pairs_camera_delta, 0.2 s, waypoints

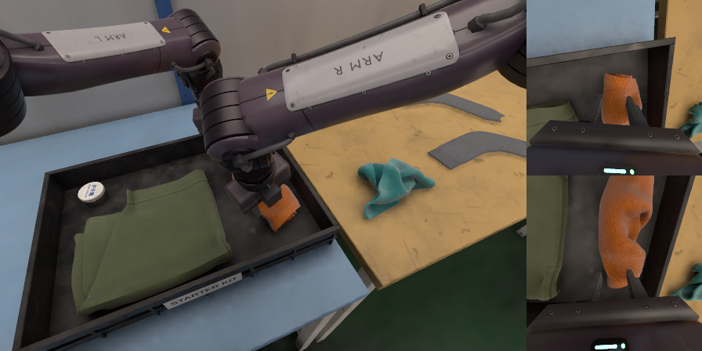R 6 56 543, 15 47 87, 77 -61 20, 44. L -74 -77 656, 24 61 75, 96 -28 -9, 43. Base. Head 0 49. Camera 525, 0 -66 -76

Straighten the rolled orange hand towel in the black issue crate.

R: position x=+0 y=+5 z=+9 rotation rx=-0.2 ry=+0.0 rz=-0.1 grip=+3 | L: position x=+0 y=+7 z=+8 grip=+3 | base forward=+0 left=+0 turn_left=+0.0 | head pan=+0.7 tilt=-0.1
